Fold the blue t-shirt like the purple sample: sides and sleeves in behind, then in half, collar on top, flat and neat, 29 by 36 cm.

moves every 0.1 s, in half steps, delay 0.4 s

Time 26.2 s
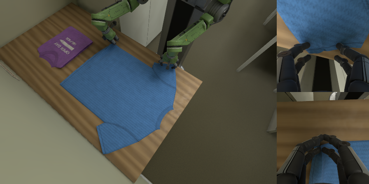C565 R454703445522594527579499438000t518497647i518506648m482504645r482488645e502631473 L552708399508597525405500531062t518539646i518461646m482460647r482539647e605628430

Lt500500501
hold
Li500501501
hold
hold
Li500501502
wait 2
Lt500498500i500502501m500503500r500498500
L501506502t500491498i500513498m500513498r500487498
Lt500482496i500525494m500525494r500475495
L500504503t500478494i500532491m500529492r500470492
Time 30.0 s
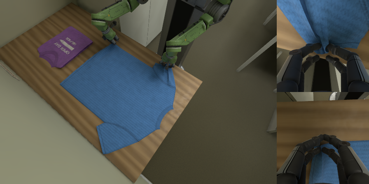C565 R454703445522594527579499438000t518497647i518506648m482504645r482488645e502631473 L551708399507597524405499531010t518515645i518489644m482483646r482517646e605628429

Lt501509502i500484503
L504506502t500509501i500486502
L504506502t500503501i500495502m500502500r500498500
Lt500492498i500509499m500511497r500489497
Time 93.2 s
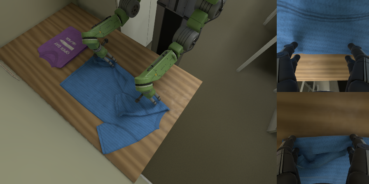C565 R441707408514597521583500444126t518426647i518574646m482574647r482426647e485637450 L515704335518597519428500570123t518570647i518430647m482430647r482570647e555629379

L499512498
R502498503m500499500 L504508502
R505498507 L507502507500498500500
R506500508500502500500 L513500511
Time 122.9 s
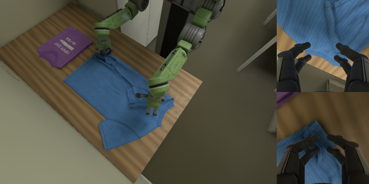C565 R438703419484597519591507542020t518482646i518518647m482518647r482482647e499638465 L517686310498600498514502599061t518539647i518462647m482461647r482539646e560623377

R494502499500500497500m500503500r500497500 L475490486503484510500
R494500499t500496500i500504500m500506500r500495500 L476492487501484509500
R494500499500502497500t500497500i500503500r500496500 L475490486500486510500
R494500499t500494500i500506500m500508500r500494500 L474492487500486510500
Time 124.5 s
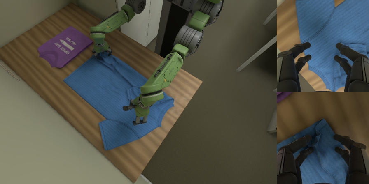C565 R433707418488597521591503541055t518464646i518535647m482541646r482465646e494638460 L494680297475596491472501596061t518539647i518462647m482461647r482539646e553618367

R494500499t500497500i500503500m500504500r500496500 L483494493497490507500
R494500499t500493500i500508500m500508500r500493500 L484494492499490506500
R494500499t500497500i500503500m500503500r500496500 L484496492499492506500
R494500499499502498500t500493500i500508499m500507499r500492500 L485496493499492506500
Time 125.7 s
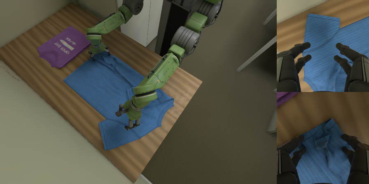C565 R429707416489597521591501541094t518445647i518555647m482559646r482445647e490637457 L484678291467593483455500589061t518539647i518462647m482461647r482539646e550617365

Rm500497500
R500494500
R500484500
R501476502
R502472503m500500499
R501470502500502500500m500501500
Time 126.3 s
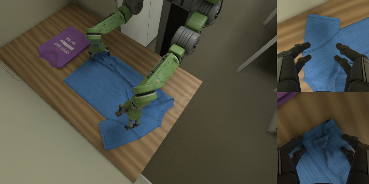C565 R429707416489597522591501541094t518445646i518555647m482556647r482445647e490637457 L484678291467593483455500589061t518539647i518462647m482461647r482539646e550617365

R500468500497506500500m500501500
R498466497494512499500t500505500i500496500m500495500r500505500
R494468492492520499500t500510500i500490500m500488500r500511500
R490466483489524498500t500511500i500489500m500488500r500512500
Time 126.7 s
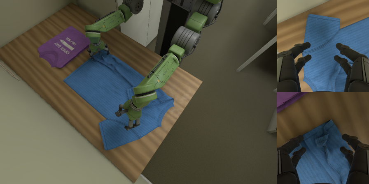C565 R429702416489597521591501541094t518445647i518555647m482554646r482445647e491636457 L484678291467593483455500589061t518539647i518462647m482461647r482539646e550617365

R483464473488526496500t500508500i500489500m500488500r500512500
R477464465488528496500t500505500i500488500m500488500r500512500
R476466458486530498500t500504500i500488500m500488500r500512500
R473466455485530496500t500505500i500489500m500495500r500505500
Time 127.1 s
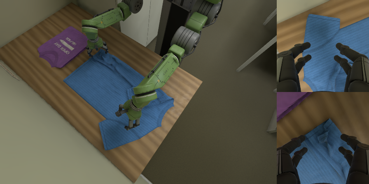C565 R428695414492598518595503531082t518452647i518550647m482548646r482452647e490635457 L484678291467593483455500589061t518539647i518462647m482461647r482539646e550617365

R470468455485530496500t500508500i500495500m500495500r500505500
R467468457486532498500t500502500i500496500m500496500r500504500
R470472460486532500500t500512498i500482496m500480496r500520496
R470474465487530502500t500503500i500499500m500499500r500501500
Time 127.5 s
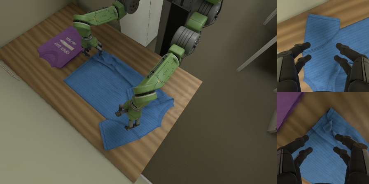C565 R424688406497600509599502510061t518459647i518536647m482534647r482465647e484632452 L484678291467593483455500589061t518539647i518462647m482461647r482539646e550617365

R470476468488530504500i500501500m500501500r500499500
R471478469488530504500t500500501i500508502m500509502r500492502
R472480471489528505500
R472480471489526505500t500501500i500502500
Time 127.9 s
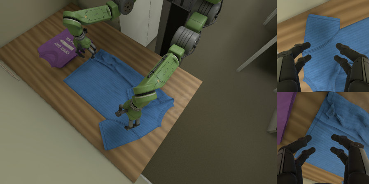C565 R416682395499600499599501484037t518470646i518523645m482522645r482477645e475629446 L483678291467593483455500589061t518539647i518462647m482461647r482539646e550617365

R473482472489526505500m500501500r500499500
R474484474491526504500
R477488477491524504500
R478488479492520503500
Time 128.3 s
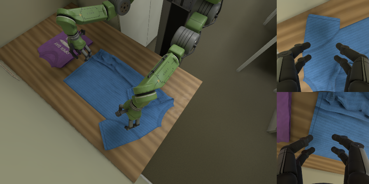C565 R410678388495600492593501464045t518469647i518531647m482531647r482470647e471628443 L484678291467593483455500589061t518539647i518462647m482461647r482539646e550617365

R479490481492518503500
R482492481492518503500
R484494484493516505500
R487494489495512503500
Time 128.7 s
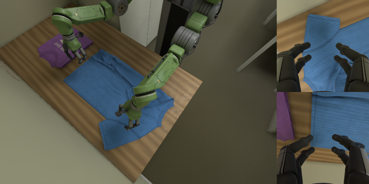C565 R404675383491599487586501448046t518469647i518531647m482531647r482469647e468627440 L484678291467593483455500589061t518539647i518462647m482461647r482539646e550617365

R495496496
hold
hold
B503500500
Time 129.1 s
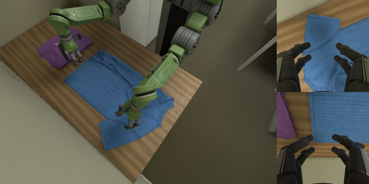C565 R400674379487598484579500439046t518469647i518531647m482531647r482469647e466626439 L484678291467593483455500589061t518539647i518462647m482461647r482539646e550617365

B511500500
B523500500
B534500500
B541500500
B542500500
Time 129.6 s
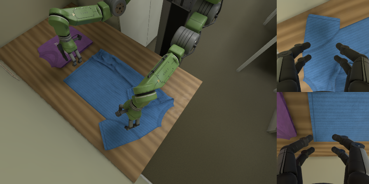C565 R400674379487598483579500438046t518469647i518531647m482531647r482469647e465626437 L483677291466593483455500589061t518539647i518462647m482461647r482539646e549617364

B537500500
B528500500
B516500500
hold
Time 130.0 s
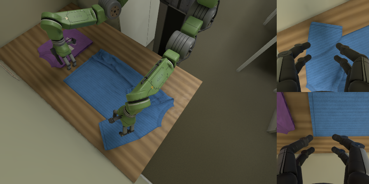C565 R392674370487598483579500438046t518469647i518531647m482531647r482469647e458626429 L475677282466593483455500589061t518539647i518462647m482461647r482539646e541617355

hold
hold
hold
hold
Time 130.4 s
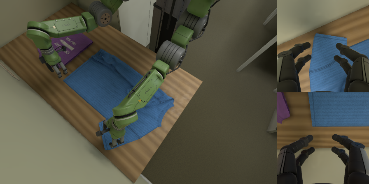C565 R383674359487598484579500438046t518469647i518531647m482531647r482469647e450626420 L466678271467593483455500589061t518539647i518462647m482461647r482539646e533618346

hold
hold
hold
hold
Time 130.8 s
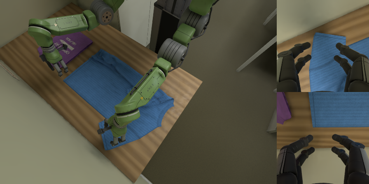C565 R384674361487598483579500438046t518469647i518531647m482531647r482469647e450626420 L467677273466593483455500589061t518539647i518462647m482461647r482539646e533617346

hold
L501500502
R500510500e498508497 L500510500e498508497
R500524500e498524497 L500524500e498524497
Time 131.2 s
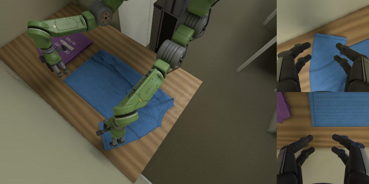C565 R383674360487598484579500438046t518469647i518531647m482531647r482469647e450626420 L467678272467593483455500589061t518539647i518462647m482461647r482539646e533617346

R501540502e499538498 L501540502e498540497
R501548502e499544498 L501550502e498546497
R503552500e499546498 L501552502e498546497
R503548500e499546498 L502548503e498546497
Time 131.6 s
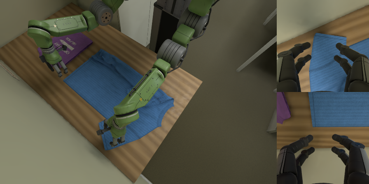C565 R383675360487598484579500438046t518469647i518531647m482531647r482469647e450628420 L467679272467593483455500589061t518539647i518462647m482461647r482539646e533620346

R501540502e499544498 L501540502e499544498
R501528502e496540498 L501528502e498540497
R501512502 L501512502
hold
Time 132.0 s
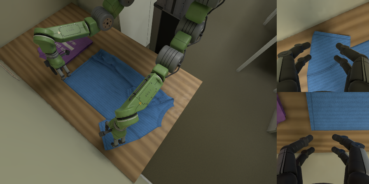C565 R383686360487598484579500438046t518469647i518531647m482531647r482469647e450638420 L467690272467593483455500589061t518539647i518462647m482461647r482539646e533630346

R501498502
hold
hold
R499504498 L492502499500502503500t500498500i500501500m500502500r500498500
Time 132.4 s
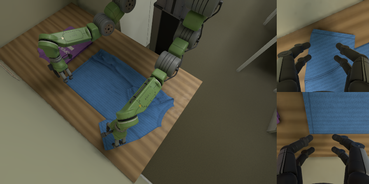C565 R383691360487598483579500438046t518469647i518531647m482531647r482469647e450643420 L467695272466593483455500589061t518539647i518462647m482461647r482539646e533635346

R495510496 L479504498498502504500t500494499i500508499m500508499r500492499
R491516494502500499500 L470506496497502507500t500498500i500501500m500502500r500498500
R490518493 L467506494496504508500
R490518493 L467508494494506509500
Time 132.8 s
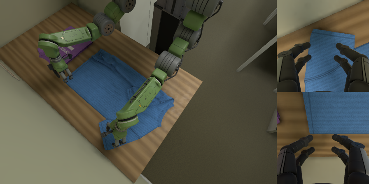C565 R383691360487598484579500438046t518469647i518531647m482531647r482469647e449643419 L467695272466593483455500589061t518539647i518462647m482461647r482539646e533635346

R490520493500500500500 L467510494495506511500i500499500
R490520493502500499500 L468512496495504511500m500499500r500501500
R493522493 L472514495495504511500
R495522496502500499500 L478514496495506511500
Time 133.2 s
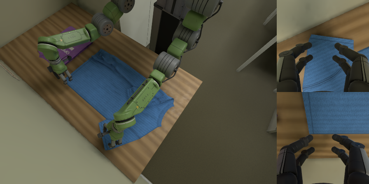C565 R381694358488598484579500438046t518469647i518531647m482531647r482469647e448642418 L461696271462591482457500590056t518536647i518464646m482465647r482535646e531635344

R496522498 L482514495496506512500
R499518498 L489514495497504510500
R501518502 L497514495496502505500
R502516503 L499512498
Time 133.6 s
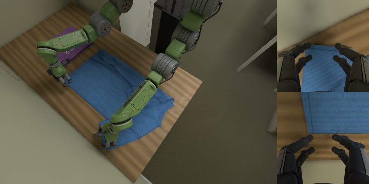C565 R379700356489598486579500438046t518469647i518531647m482531647r482469647e445641415 L453700269455587481461500592057t518537647i518463646m482463647r482536646e528635342

R501514502 L500514500
R501512502 L500512500
R503508500 L500510500
R501504502
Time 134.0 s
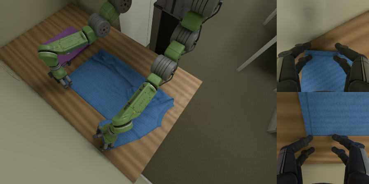C565 R378704356489598486579500438046t518469647i518531647m482531647r482469647e444641415 L450703268450584480463500593057t518537647i518463646m482463647r482537646e528637342

R501500502
hold
hold
hold
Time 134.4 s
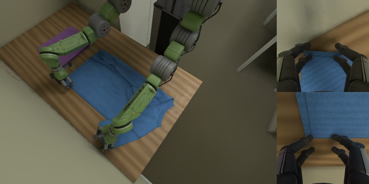C565 R378707356489598486579500438046t518469647i518531647m482531647r482469647e444641415 L450705267450584480463500593057t518537647i518463646m482463647r482537646e527637341

R503500500 L503502500
R503504500
R502506503 L501502502
R502506503
R503508505 L501500502
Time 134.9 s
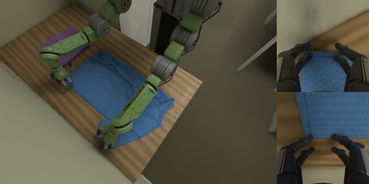C565 R378707356489598486579500438046t518469647i518531647m482531647r482469647e444641415 L450706268450584480463500593057t518537647i518463646m482463647r482537646e527637341

L501502502
R503510505
hold
L500502500
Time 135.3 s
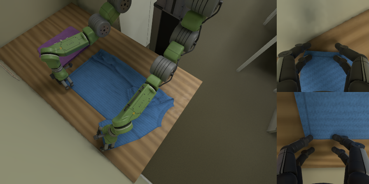C565 R378708356489598486579500438046t518469646i518531646m482531647r482469647e444642415 L450706268450584480463500593057t518537647i518463646m482463647r482537646e527637341

L500504500
Lr500501501
Lm500499500
Ri500501502
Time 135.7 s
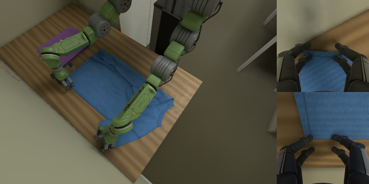C565 R379708356489598486579500438046t518469646i518531646m482531647r482469647e444642415 L450706267450584480463500593057t518537647i518463646m482463647r482537646e527637340

Rt500500501
hold
R502510503i500501501
L500504503t500498500i500502500m500501500r500498500
R504510502 Lt500495499i500507499m500507499r500493499
Lt500488498i500516497m500516497r500484497
Lt500479495i500529492m500530492r500470492
Rt501500500 L501504502t500478493i500530490m500531490r500469490
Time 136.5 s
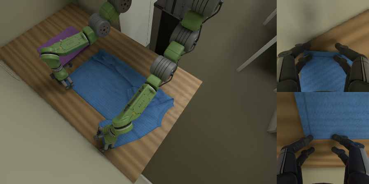C565 R379708356489598486579500438045t518469647i518531647m482531647r482469647e444641415 L450706267450584480463500593057t518537647i518463646m482463646r482537647e527636340

R504508502 Lt500506502i500491503m500490503r500509503
Ri500502501 Lm500478507r500523507
Rt500501499 Lm500475507r500528507
L502504503m500485502r500522503
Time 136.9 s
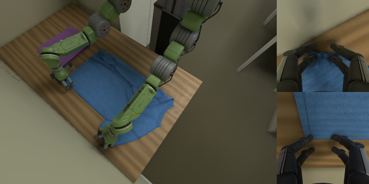C565 R379708356489598486579500438045t518469647i518530647m482531647r482469647e444641415 L450707268450584480463500593011t518516642i518489640m482489640r482512641e527637340

Lm500490501r500516502
Ri500500501m500499500r500501500 Lt500499500i500501500m500498500r500505501
Rt500506499i500491498m500490498r500510498 Lt500494499i500508499m500510499r500490499
Rt500512497i500482495m500481495r500519495 Lt500499500i500501500m500502500r500498500
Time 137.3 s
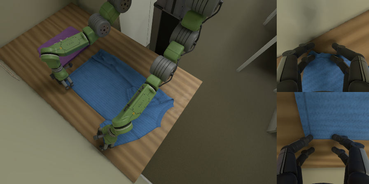C565 R379708356489598486579500439045t519470646i518530647m482531647r482469647e444641415 L450706267450584479463501593043t518530647i518471647m482468647r482531647e527636340

Rt500517495i500475492m500476492r500524492 L502508503500500500500t500497499i500504499m500504499r500495499
R502508503t500512497i500482495m500484495r500516495 L502506503t500500501i500499500m500502500r500498500
Rt500505500i500494500m500495500r500505500 Lt500498500i500503500m500504500r500497500
Rt500500502i500502503m500503503r500497503 Lt500493498i500511497m500512497r500488498
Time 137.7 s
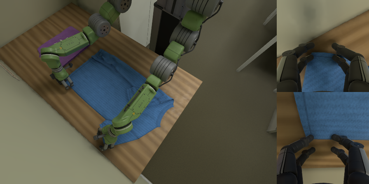C565 R379708356489598486579500438033t519475645i518524645m482523645r482478645e444641415 L450706267450584480463500593036t518527646i518474646m482471647r482531646e527636340

R504504502t500498503i500505504m500505504r500495504 Lt500501500i500499501m500502501r500497501
R504506502m500505503r500496503 Li500496501m500499501r500498501
R504508502t500497502i500504502r500497502 Lt500504501m500495502r500502502
R503510500t500497502r500498501 Lt500501500i500499500m500499501r500501501
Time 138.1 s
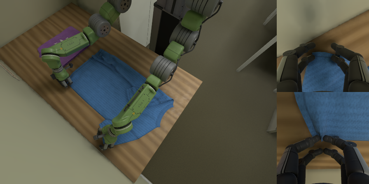C565 R379709356489598486579500438007t519486643i518509642m482509642r482491642e445642415 L450706267449584480463500593032t518525646i518477646m482474646r482528646e527636340

Rt500495502i500506502m500504501r500496501 Lt500495499i500507499m500505499r500496499
Rt500492503i500510503m500508502r500492502 Lt500498500i500501500m500500501r500500501
Rt500489503i500513503m500510502r500489502 Lt500496499i500506498m500507498r500493498
R504510502t500489503i500513503m500508501r500491501 Lt500501501i500497501m500498501r500501501
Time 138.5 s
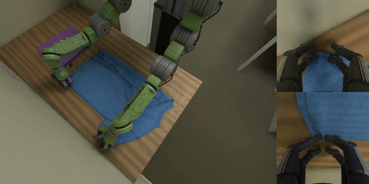C565 R379709356489598486579500438009t519486644i518511644m482514645r482487645e445642415 L450706267449584480463500593037t518527646i518474647m482475647r482525646e527636340

R504510502t500488503i500513502 Lr500502501
Rt500489503i500513503 Lm500495501r500504502
R502510503t500490503i500512502 Lm500495501r500504502
R502510503t500495502i500505502m500499500r500502500 Lt500499500i500502500m500499501r500501501
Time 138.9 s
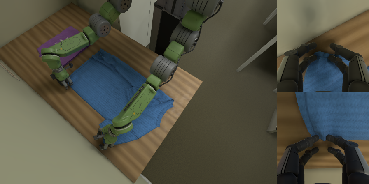C565 R379708356489598486579500438018t519483645i518516645m482522647r482479647e444642415 L450706267449584480463500593029t518523646i518478645m482478646r482522645e527636340

R502510503t500504499i500492498m500490497r500510497 Lt500495499i500507498m500507499r500495499
R504510502t500511497i500482495m500481494r500519494 Lt500498499i500502499m500501500r500500501
R504508502t500516495i500476492m500476491r500524491 Lt500499500
Rt500516495i500479492m500480492r500520492 Li500499501m500500501r500501501
